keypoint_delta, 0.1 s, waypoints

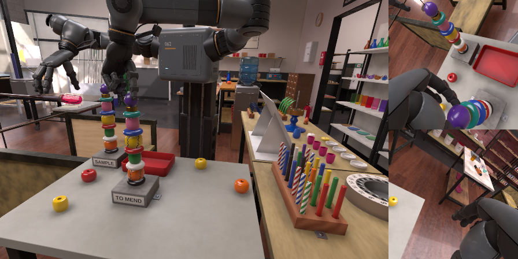R -473 93 729, 0 100 0, -43 0 -90, 96, tips 17 -13 122, 29 106 123, 6 107 125, -18 107 121. L -176 91 548, 29 91 -28, 75 -40 -52, 17, tips 15 -22 123, 25 -68 125, 6 -44 64, -13 -42 58. Camera 401, 1 31 95, 100 -3 0

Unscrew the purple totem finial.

R501500499499500501500500501 L488499465521506584536495541t505480495i498521493m500499499r500500500
